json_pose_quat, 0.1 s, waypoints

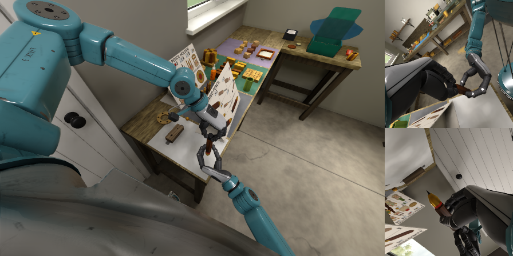R 378 89 170, 86 47 22, -47 88 -2, 17, tips 16 29 124, 24 61 125, 6 61 125. L 385 88 245, -1 1 -100, -14 99 1, 12, tips 16 -30 124, 24 -55 125, 7 -58 125. Base. Head 25 53. Camera 102 32 670, 54 25 -80, 42 -91 0
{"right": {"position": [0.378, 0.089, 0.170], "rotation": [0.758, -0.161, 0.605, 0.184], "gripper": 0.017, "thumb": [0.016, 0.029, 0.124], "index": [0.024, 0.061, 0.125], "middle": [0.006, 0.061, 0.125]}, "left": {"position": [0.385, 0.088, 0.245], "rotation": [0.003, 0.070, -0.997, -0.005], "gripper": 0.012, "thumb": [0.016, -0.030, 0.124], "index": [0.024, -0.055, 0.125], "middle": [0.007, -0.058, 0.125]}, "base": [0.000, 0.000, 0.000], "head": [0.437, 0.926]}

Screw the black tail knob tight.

{"right": {"rotation": [0.758, -0.161, 0.604, 0.184], "gripper": 0.003, "thumb": [0.018, 0.050, 0.117], "index": [0.022, 0.051, 0.122], "middle": [0.006, 0.053, 0.121]}, "left": {"position": [0.384, 0.088, 0.246], "rotation": [0.001, -0.080, -0.997, -0.003], "gripper": 0.000, "thumb": [0.017, -0.049, 0.118], "index": [0.022, -0.047, 0.122], "middle": [0.006, -0.050, 0.121]}, "head": [0.436, 0.925]}
